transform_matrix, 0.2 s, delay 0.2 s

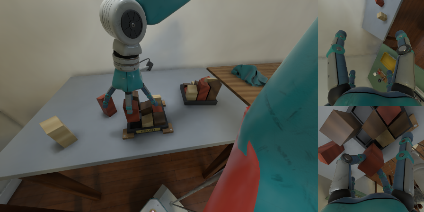R 379 -177 124, 7 9 -99, -80 59 0, 36, tips 0 -24 122, 84 0 118, 0 25 122, -75 0 122. L 264 404 393, 65 -55 -52, -75 -55 -36, 126, tips 0 73 123, 73 0 123, 0 -73 123, -73 0 123. Base. Head -46 43. Camera 134 -59 356, 51 -52 -68, -72 -70 0
right matrix: -0.590 -0.804 0.072 0.379 -0.799 0.594 0.093 -0.177 -0.118 -0.003 -0.993 0.124; gripper: 0.036; thumb: 0.000 -0.024 0.122; index: 0.084 0.000 0.118; middle: 0.000 0.025 0.122; ring: -0.075 0.000 0.122
left matrix: 0.084 -0.752 0.654 0.264 -0.628 -0.549 -0.551 0.404 0.773 -0.365 -0.519 0.393; gripper: 0.126; thumb: 0.000 0.073 0.123; index: 0.073 0.000 0.123; middle: 0.000 -0.073 0.123; ring: -0.073 0.000 0.123
base: 0.000 0.000 0.000
head: -0.799 0.749

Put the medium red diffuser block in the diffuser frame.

right matrix: -0.590 -0.804 0.073 0.379 -0.799 0.595 0.093 -0.178 -0.118 -0.003 -0.993 0.096; gripper: 0.021; thumb: 0.000 -0.005 0.113; index: 0.085 0.000 0.118; middle: 0.000 -0.003 0.107
left matrix: 0.085 -0.752 0.653 0.264 -0.628 -0.549 -0.551 0.404 0.773 -0.364 -0.519 0.393
